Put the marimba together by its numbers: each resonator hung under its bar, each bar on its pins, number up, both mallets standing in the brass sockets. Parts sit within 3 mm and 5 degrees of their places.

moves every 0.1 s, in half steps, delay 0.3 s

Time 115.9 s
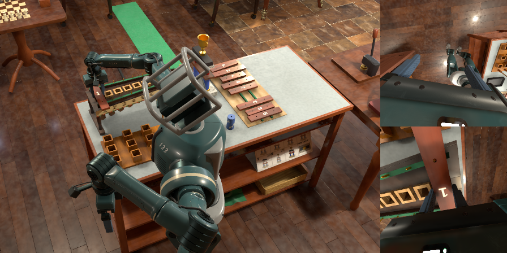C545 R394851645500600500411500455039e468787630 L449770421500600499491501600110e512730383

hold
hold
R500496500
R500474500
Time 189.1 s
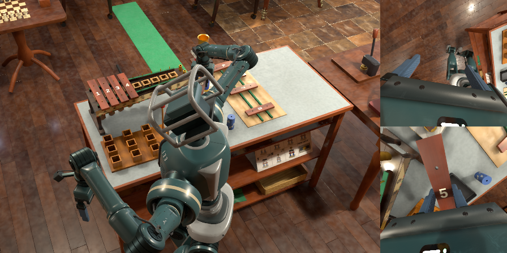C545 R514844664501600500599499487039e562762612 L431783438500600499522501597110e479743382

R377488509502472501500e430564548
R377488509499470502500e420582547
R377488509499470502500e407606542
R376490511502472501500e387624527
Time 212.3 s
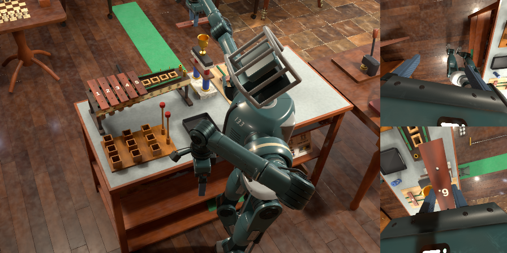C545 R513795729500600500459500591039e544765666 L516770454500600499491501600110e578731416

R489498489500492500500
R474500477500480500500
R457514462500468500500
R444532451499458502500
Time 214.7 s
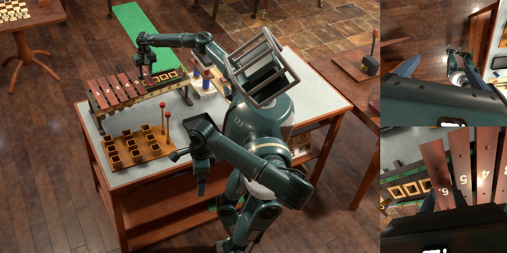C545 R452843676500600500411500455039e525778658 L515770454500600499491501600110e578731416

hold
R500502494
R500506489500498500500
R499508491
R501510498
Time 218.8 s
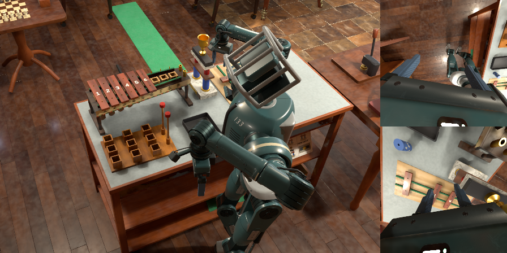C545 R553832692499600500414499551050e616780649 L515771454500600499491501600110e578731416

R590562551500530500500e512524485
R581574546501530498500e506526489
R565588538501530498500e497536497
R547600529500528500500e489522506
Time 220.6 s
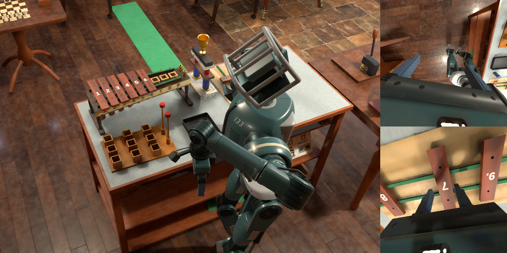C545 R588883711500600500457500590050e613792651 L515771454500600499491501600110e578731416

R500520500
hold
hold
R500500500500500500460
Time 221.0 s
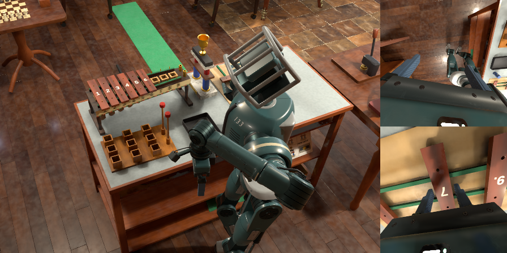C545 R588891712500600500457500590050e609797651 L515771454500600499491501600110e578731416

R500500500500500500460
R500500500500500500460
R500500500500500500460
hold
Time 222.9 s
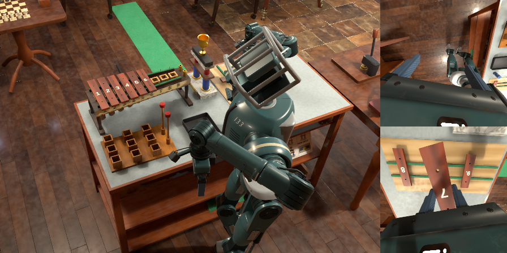C545 R587838712499600501431499572039e620768645 L515771454500600499491501600110e578731416

R428418503500476500500
R414434501500478500500
R397452501500476500500
R384464501499474502500e439494543
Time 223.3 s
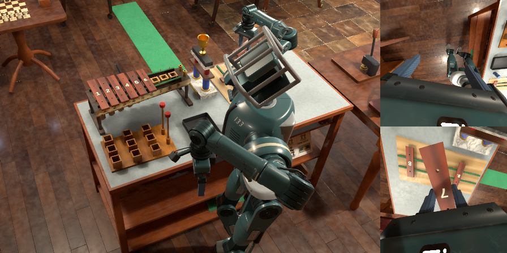C545 R574814712500600500417500556039e615759647 L515771454500600499491501600110e578731416

R379468503499474502500e432500543
R379470503502476501500e424498542
R377474496502476501500e421502538
R378476488500474500500e418510535
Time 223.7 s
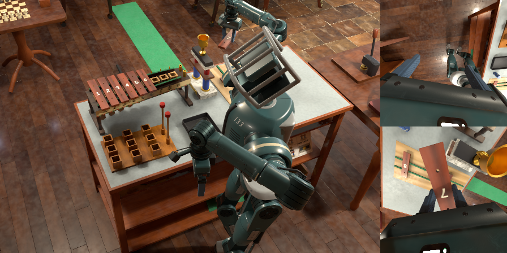C545 R548806713500600500408500539039e602756656 L515771454500600499491501600110e578731416

R379480480500474500500
R380484471502474501500
R383488460502474501500
R389492454500476500500
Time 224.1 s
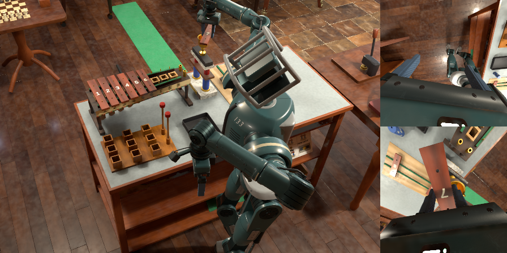C545 R525802710500600500403500523039e583757664 L515771454500600499491501600110e578731416

R408496456499480502500
R427498461499482502500e445522505
R436498465500484500500e441534503
R446498469502488501500e445546503
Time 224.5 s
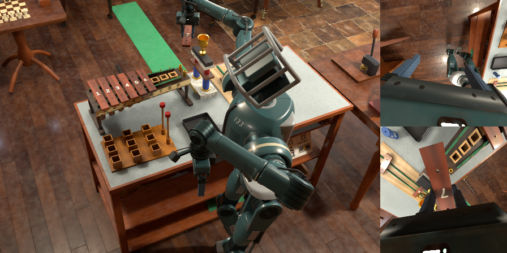C545 R501800701500600500400500505039e566763668 L515771454500600499491501600110e578731416

R459500478501492503500e460534500
R475500486499494502500e479494498
R477500487500494500500e494458493
R474496484500494500500e491446490
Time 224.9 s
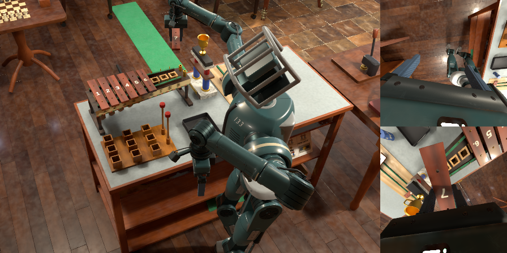C545 R489800695500600500400500495039e555771668 L515770454500600499491501600110e578731416

R472498483499494502500e491458490
R473502486499494502500e486466491
R475502486500494500500e483468489
R470504482500492500500e477468487
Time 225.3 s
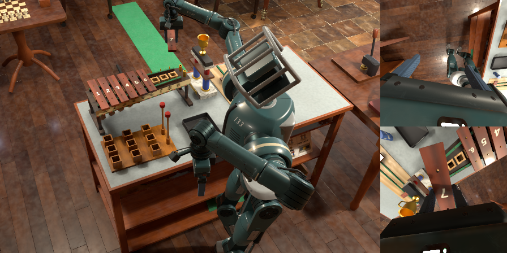C545 R484800692500600500400500491039e553761667 L515771454500600499491501600110e578731416

R451516473499486502500
R434534464499482502500
R439556464500482500500
R451574471502480501500
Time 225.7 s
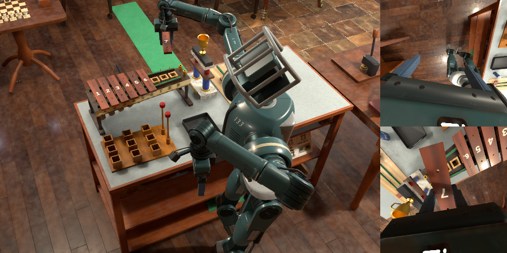C545 R476802687500600500401500484039e547754663 L515770454500600499491501600110e578731416

R468592483501478503500
R482604491499478502500
R491612496499478502500
R496606499499478502500
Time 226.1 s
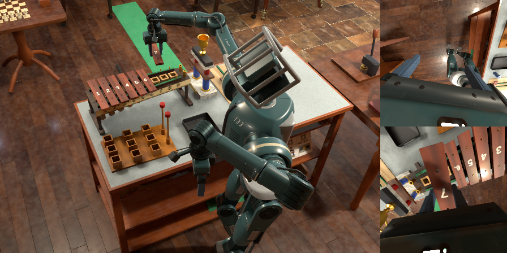C545 R465818681500600500405500469039e537755660 L515771454500600499491501600110e578731416

R502578501500486500500
R502546501
R500520500499498502500
hold
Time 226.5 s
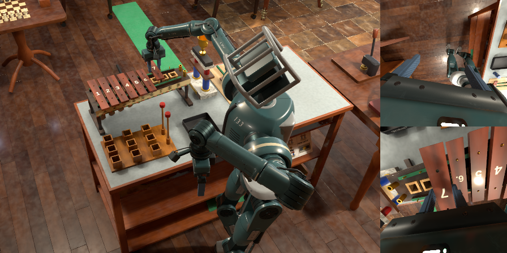C545 R464840681500600500411500455039e532761660 L515771454500600499491501600110e578731416

R501500503500500500500
hold
R500500500
hold
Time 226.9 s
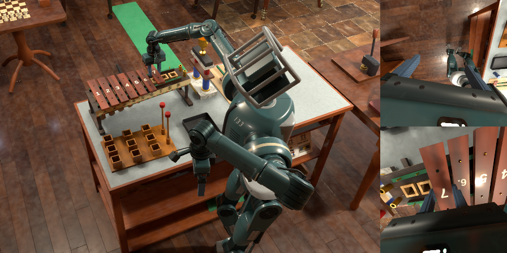C545 R464843681499600500411499454039e532762661 L515771454500600499491501600110e578731416

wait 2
R503508499
R504518500501500498500
R504518501
R500512500
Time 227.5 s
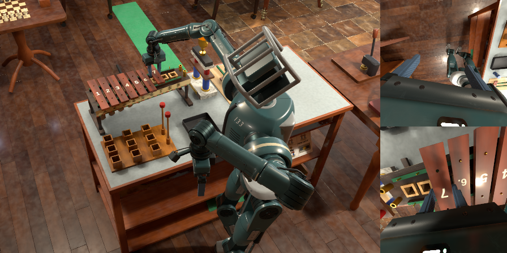C545 R464844681500600500411499455039e532762660 L515771454500600499491501600110e578731416

R500510500
R500512500
R500516500
R500516500
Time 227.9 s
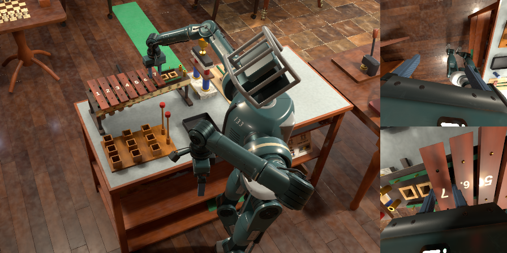C545 R465847681500600500411500455039e531763660 L515771454500600499491501600110e578731416

R500514500
R500508500
R500504500
hold
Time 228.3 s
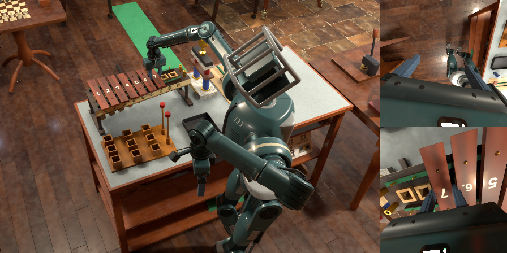C545 R465851681500600500411500455039e530764660 L515771454500600499491501600110e578731416

hold
R500502500500500500510
R500500500500500500503
hold
R500500500
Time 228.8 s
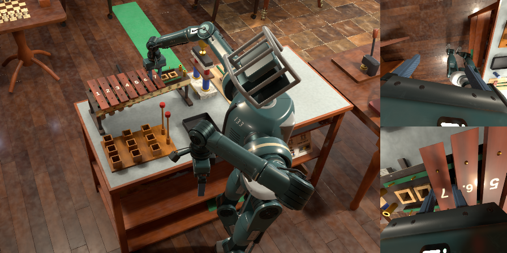C545 R465851681501600500411500455039e529764660 L515771454500600499491501600110e578731416

R500488500
R500462500
R503442499500502500500
R505432498500506500500
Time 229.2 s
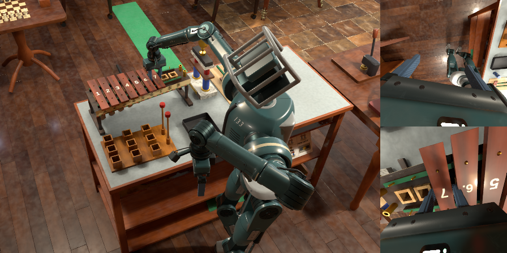C545 R465851681501600500411501455042e530764660 L515771454500600499491501600110e578731416

R514448486500514500508
R530480466501526498500e546504520
R545508451501538498500e557522526
R556522442500548500500e568546530
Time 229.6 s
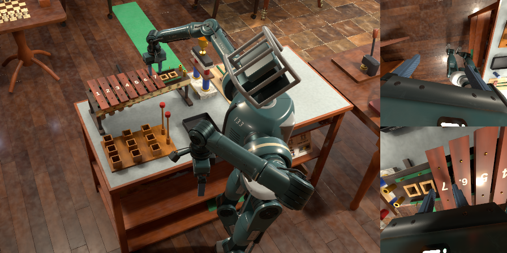C545 R466837679500600500409500459042e536760662 L515771454500600499491501600110e578731416

R555526440498546499500e571606532
R540524445498538499500e554658516
R534520455500534500500e537638499
R539520455500536500500
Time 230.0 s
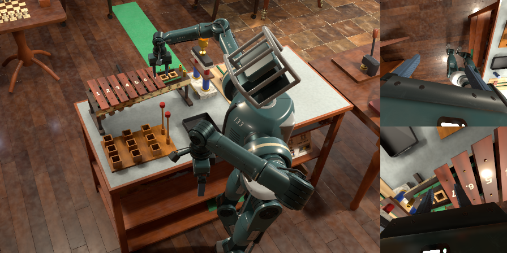C545 R476840668501600500401501486050e551773668 L515770454500600499491501600110e578731416

R550524446501542498500
R556526438501548498500
R557530434500552500500e540550485
R558530432500552500500e542528490
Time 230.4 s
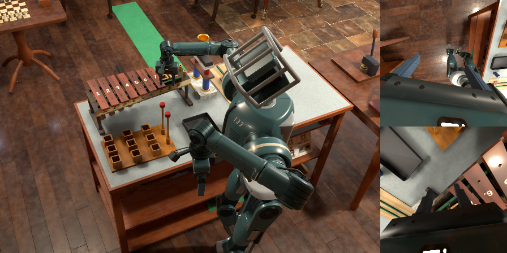C545 R485845655500600500402500519050e559798667 L515770454500600499491501600110e578731416

R558530432500552500500e540524490
R555532433498552499500e537530486
R551534438498550499500e531514491
R546534447500544500500e526504495
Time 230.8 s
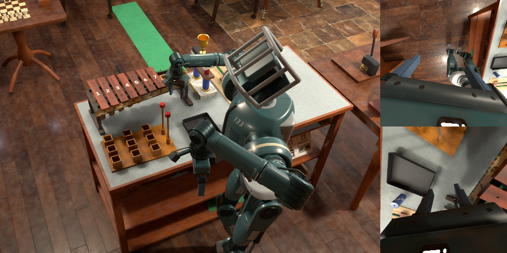C545 R497851642500600501414500551050e569807664 L515770454500600499491501600110e578731416

R530532466501530498500e517512494
R513524483498518499500e509514493
R504512495498508499500
hold
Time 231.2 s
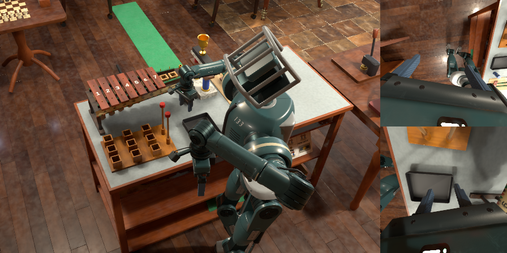C545 R507858629500600500437499578050e574810662 L515771454500600499491501600110e578731416

R500500500
R500500500500500500500
B498500500
B489500498
B476500494
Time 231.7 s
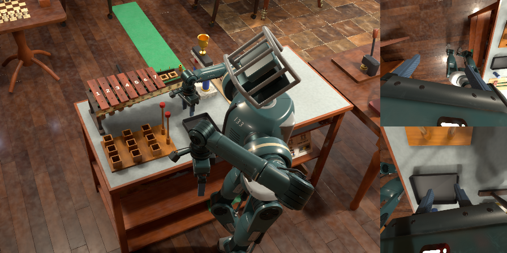C545 R508860628500600500442500581050e575810661 L515771454500600499491501600110e578731416

B462500490
B450500488
B444500487
B443500486
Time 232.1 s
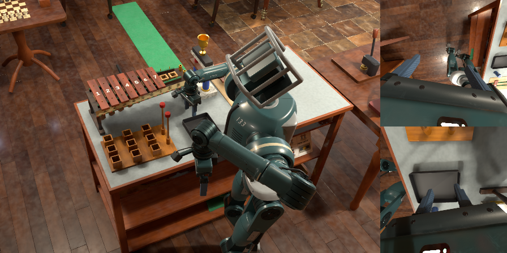C545 R516861629501600500443500582050e587810662 L521771456501600499492501600110e586731417

B445500486
R498500499 B452500488
B463500491
B477500494
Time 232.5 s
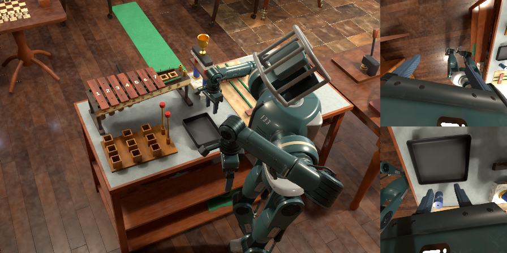C545 R545860634500600500446500584050e617811664 L543770460500600499496501600110e606731419

B490500497
B494496498
B487489496
B476482492
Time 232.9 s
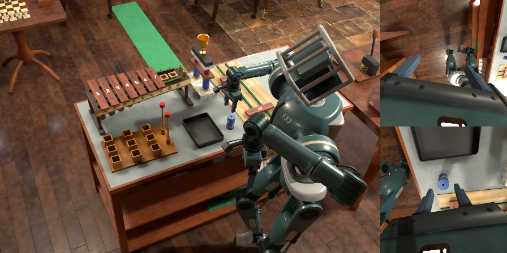C545 R562860636500600500448500585050e632811664 L556770463500600499499501600110e615731419

B466476489
B460471487
B457469486
B458470487
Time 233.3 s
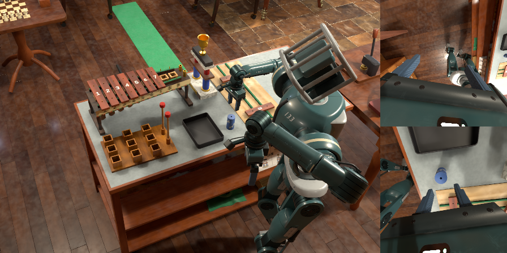C545 R571860643500600500450500586050e643810671 L561771470501600499500501600110e622731427

B461472488
B467476489
B475482492
B486490495
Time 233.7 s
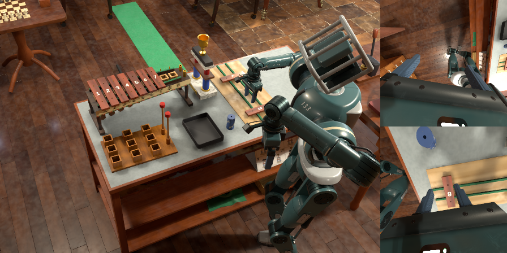C545 R594860659500600500453500588050e667811684 L577770486500600499504501600110e636731441

hold
hold
hold
hold
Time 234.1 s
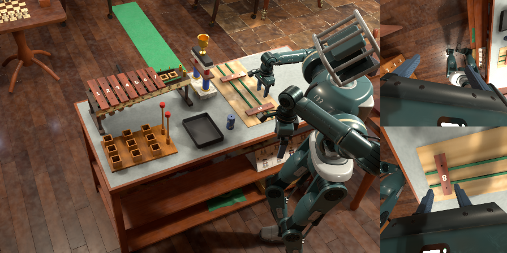C545 R607860667500600500455500589050e677811689 L586770495500600499507501600110e641731446

hold
hold
hold
R501520503
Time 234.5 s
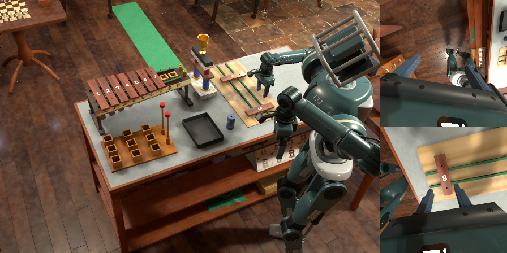C545 R606860666500600500455500589050e677810689 L585770494500600499507501600110e641731446

R504546506
R507576509
R505594508
R504580506
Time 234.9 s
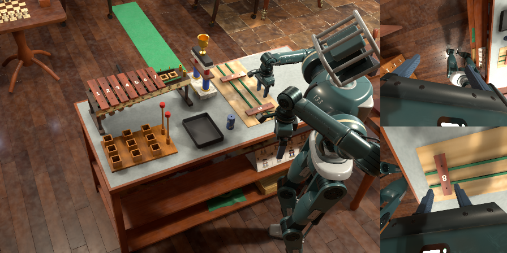C545 R606864667500600500455500589050e678811688 L585771494500600499507501600110e641731446

R501552503
R500524500
R500506500
hold
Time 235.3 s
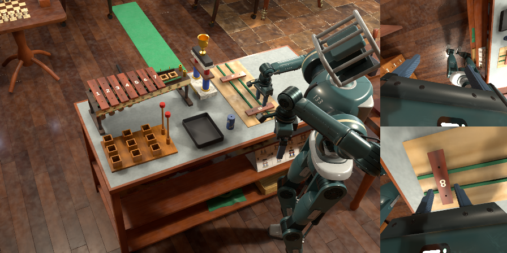C545 R607881668501600500455500589050e679815686 L585771494500600499507501600110e641731446

hold
hold
R501520496
R502540494502502501500
R501542498
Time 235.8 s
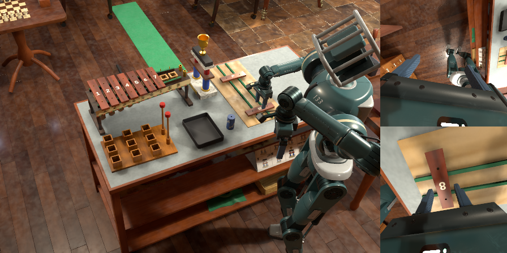C545 R607883668500600500455500589050e679815686 L585771494500600499507501600110e641731446

R500534500
R500520500
R500506500
hold
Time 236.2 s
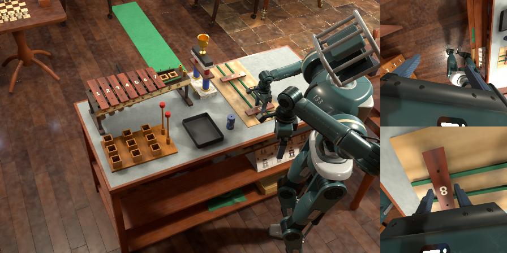C545 R607891668500600501456500590050e678819684 L585771494500600499507501600110e641731446

hold
R500500500500500500460
R500500500500500500460
R500500500500500500460
R500500500500500500490
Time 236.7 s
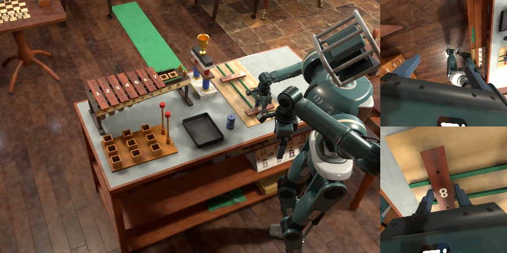C545 R607892668500600501456499590041e678819683 L585771494500600499507501600110e641731446

R500500500500500500490
R500500500500500500490
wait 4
R500474500
R498446499500498500500e505482510
R485422499500490500500
R470408501500480500500
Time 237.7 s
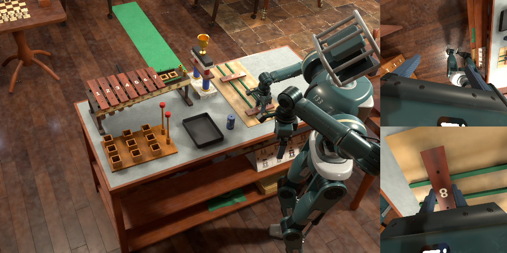C545 R607892667500600500456500590039e678818684 L585771494500600499507501600110e641731446

R454398502500472500500
R446392501498470499500
R444390502498468499500
R445396503500468500500e435442529
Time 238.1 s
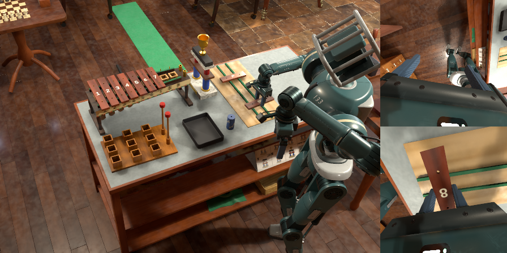C545 R603873668499600501446499584039e673810690 L585771494500600499507501600110e641731446

R452412503500474500500e444438524
R461430502500480500500e453440516
R467438502500482500500e464460510
R465434502500482500500
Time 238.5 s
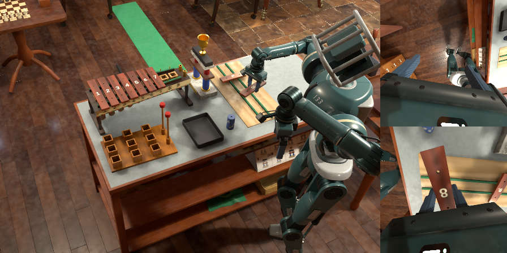C545 R589848668500600500426500568039e659797697 L585771494500600499507501600110e641731446

R461428502500480500500
R459424501500478500500
R459426501500478500500
R461432500499480502500e443488491
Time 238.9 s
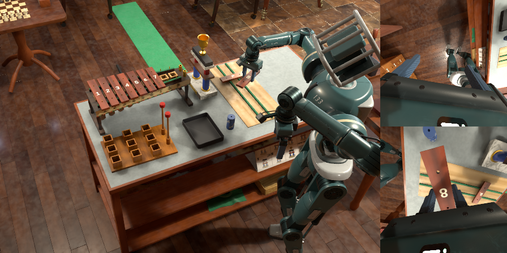C545 R583835669500600500418500558039e649796697 L585771494500600499507501600110e641731446

R463434501499480502500e457454501
R464432504500480500500e464438504
R464434504499482502500e468436501
R464434504499482502500e469438497
